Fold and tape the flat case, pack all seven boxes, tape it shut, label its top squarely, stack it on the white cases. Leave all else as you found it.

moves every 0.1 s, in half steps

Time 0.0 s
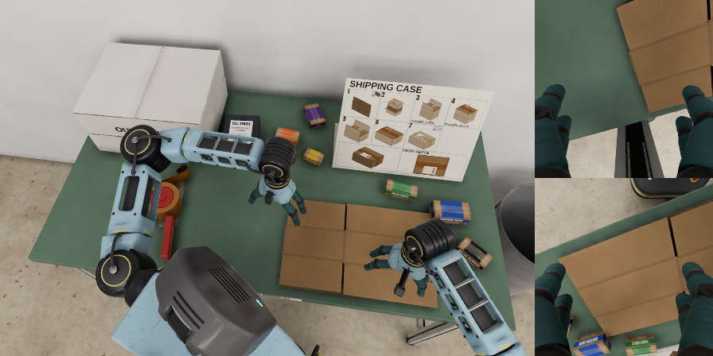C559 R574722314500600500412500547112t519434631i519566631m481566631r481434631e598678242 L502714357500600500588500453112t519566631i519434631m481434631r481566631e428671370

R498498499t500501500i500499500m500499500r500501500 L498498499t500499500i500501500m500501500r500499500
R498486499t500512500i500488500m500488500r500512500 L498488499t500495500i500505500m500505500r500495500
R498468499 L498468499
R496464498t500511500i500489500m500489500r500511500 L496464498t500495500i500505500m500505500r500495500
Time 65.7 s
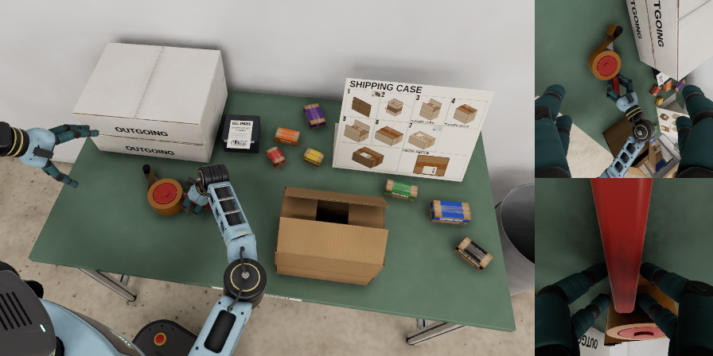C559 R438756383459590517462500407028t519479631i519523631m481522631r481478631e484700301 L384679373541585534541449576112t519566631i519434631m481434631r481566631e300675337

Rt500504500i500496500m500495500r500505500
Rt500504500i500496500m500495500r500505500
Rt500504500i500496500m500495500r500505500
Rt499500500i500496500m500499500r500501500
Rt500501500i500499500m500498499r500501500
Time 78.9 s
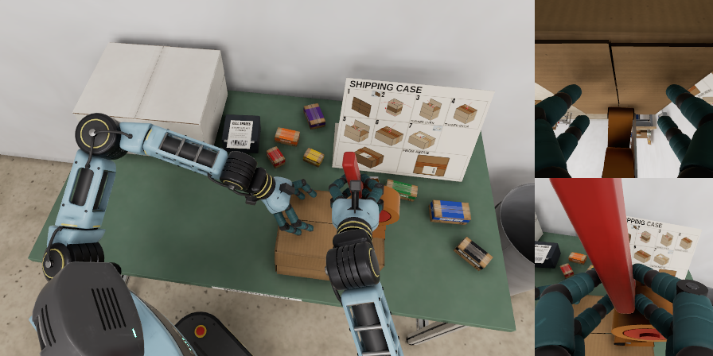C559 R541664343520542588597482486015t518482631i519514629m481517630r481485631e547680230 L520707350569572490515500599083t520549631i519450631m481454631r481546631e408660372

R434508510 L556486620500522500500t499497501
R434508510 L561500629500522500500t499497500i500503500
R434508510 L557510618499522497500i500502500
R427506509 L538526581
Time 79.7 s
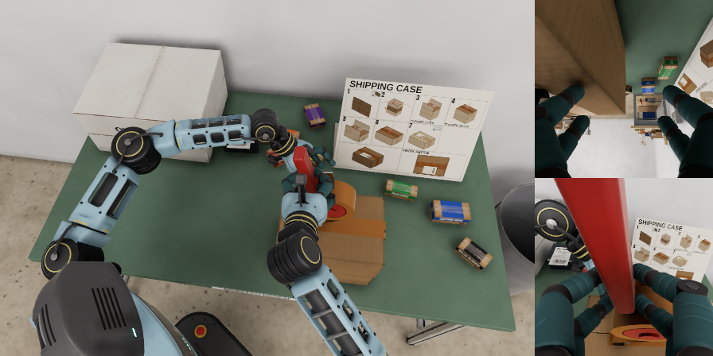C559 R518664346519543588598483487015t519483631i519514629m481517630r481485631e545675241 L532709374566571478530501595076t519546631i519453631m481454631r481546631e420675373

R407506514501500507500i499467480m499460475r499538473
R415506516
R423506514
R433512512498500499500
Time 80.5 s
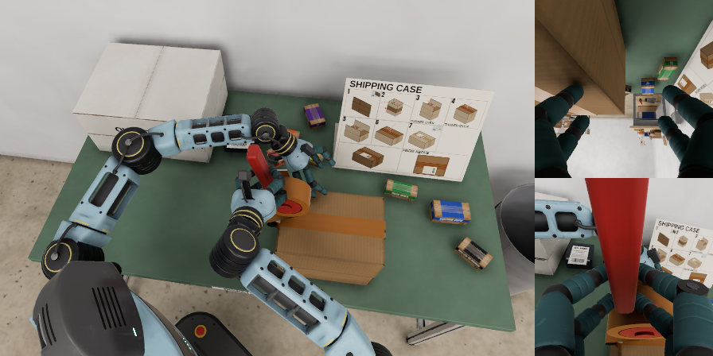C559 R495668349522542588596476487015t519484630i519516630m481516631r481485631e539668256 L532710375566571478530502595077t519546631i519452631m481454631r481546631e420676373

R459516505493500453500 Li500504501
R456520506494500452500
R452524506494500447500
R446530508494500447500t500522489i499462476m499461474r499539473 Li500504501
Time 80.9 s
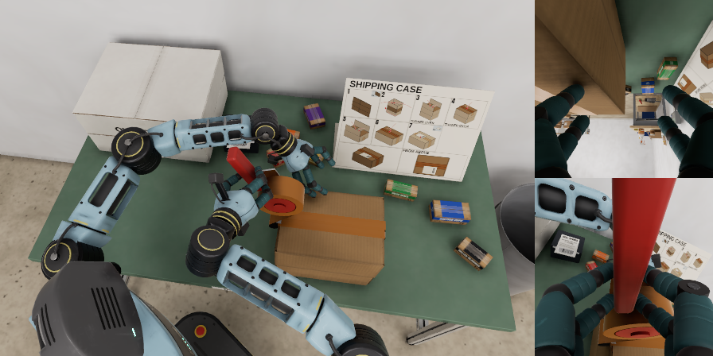C559 R488671351532538587587453488015t519486630i519518631m481516631r481485630e534663263 L532710374566571478530502596077t519546631i519453631m481454631r481546631e420675373

R443534506492500446500
R443536506492500446500
R443538506493500444500 Li500505501
R443538506493500444500
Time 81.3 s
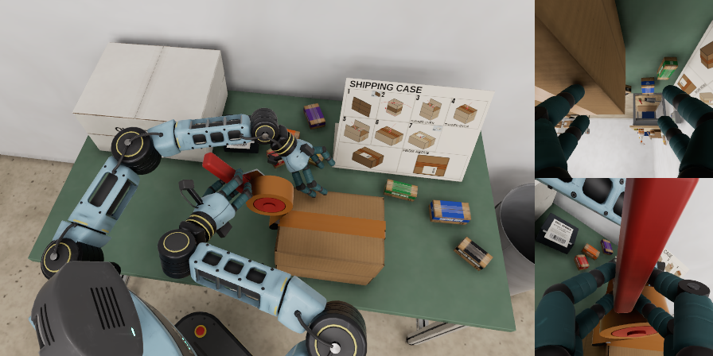C559 R479677352542531585571431490015t520487629i519518631m481515631r481484630e524658271 L532710375567571478529502596076t519546631i519453631m481454631r481546631e420676373

R447540506492500446500t499520490i499460474m499462473r499540473
R462544503493500458500e437478537
R477550501495500470500e451480524
R489554499498500478500e459478513 Li500503500
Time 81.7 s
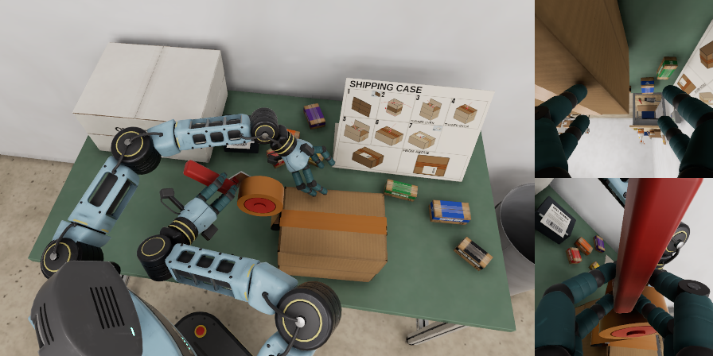C559 R471684353548524584555417493015t520487629i519519631m481515631r481484630e514654278 L532710375567571478529502596074t519546631i519456631m481454631r481546631e420675373

R496554498e467486512
R498540499497500492500 Li500502500
R498524499498500499500 L501510498i500501500
R492502498501500514500 L501504498i500499500
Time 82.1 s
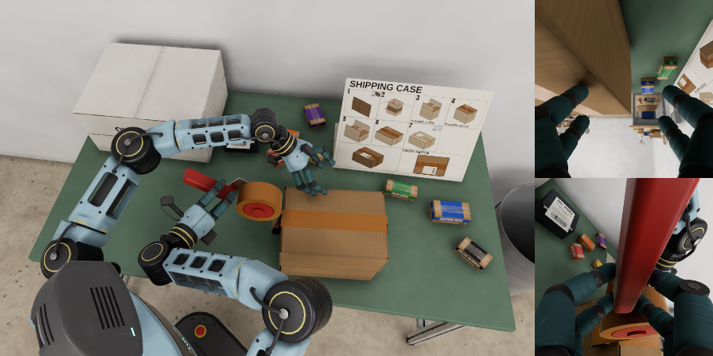C559 R470691353549523584552415493015t519487629i519518631m481515631r481484630e510653280 L532710375567571478529502596073t519546631i519457631m481454631r481546631e420675373

R488482496504498527500t499519491i499459472r499539474 L499494497
R493448496505498534500 L499474497i500499501
R498414495504500536500 L499450497i500499501
R506384494505500534500 L498430495i500499500
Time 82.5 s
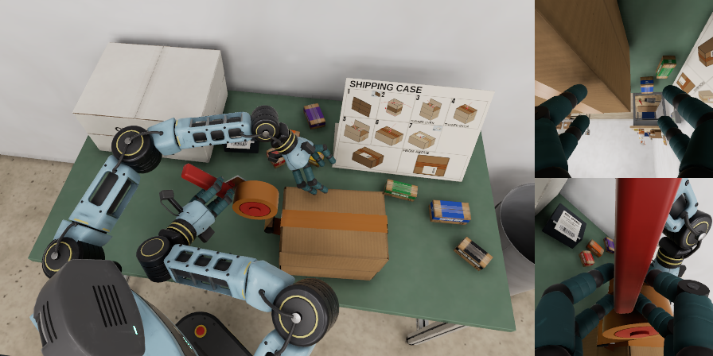C559 R469685353544530585566426492015t519486629i519517631m481515631r481484630e514653278 L532707375566572479530501595074t519546631i519456631m481454631r481546631e420674372

R511374492505500530500 L498426495i500499500
R510402494 L498446495
L500470496
R502476496501500503500 L499488497
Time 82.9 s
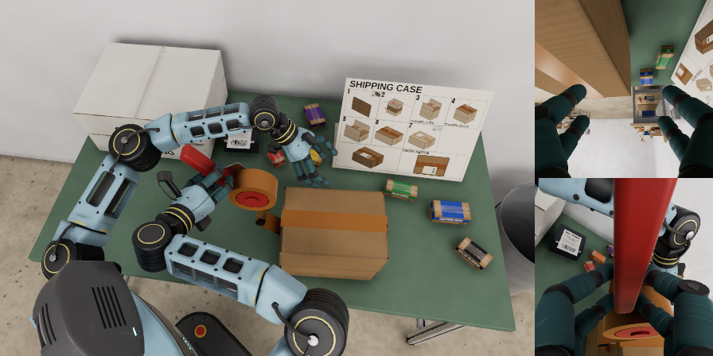C559 R470669353540534585576436490015t519486630i519517631m481515631r481484630e517651273 L532698375566572479530500595075t519546631i519455631m481454631r481546631e421670371

hold
hold
hold
hold
hold
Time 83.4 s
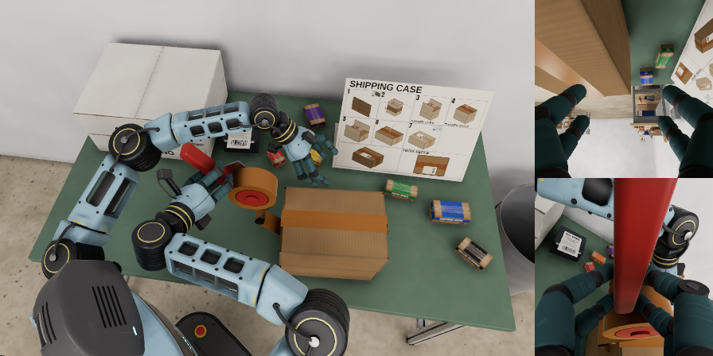C559 R470668353539534585577436490015t519486630i519517631m481515631r481484630e517651273 L532697375566572479530500595075t519546631i519455631m481454631r481546631e421670371

R502500496501500498500t500521490r500538475
hold
hold
R500498496
hold
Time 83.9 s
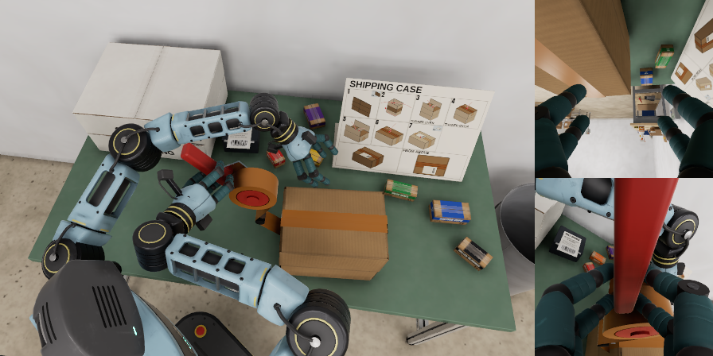C559 R471669353539534585577436490015t519486630i519517631m481515631r481484630e518651272 L532697375566572479530500595075t519546631i519455631m481454631r481546631e421670371

hold
B496501505
B486504518
B473507536
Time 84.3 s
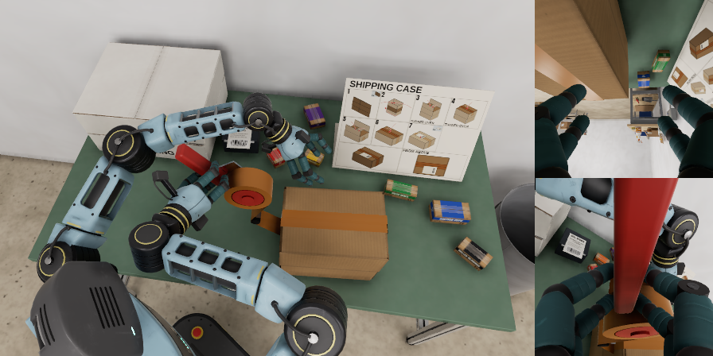C559 R465669353536534587577437493015t519486630i519517631m481515631r481484630e515651273 L525698377567572481526501596075t519546631i519455631m481454631r481546631e416670369

B462510551
B457511558
B457511557
B463510549
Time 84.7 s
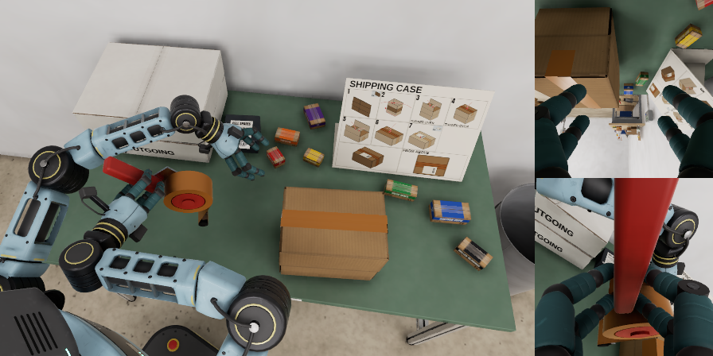C559 R430668346521534592577436506015t519486630i519517631m481515631r481484630e496651278 L485696381570571493510500600075t519546631i519455631m481454631r481546631e383670356

R512500499501500498500 B475507534
B489503516
hold
hold
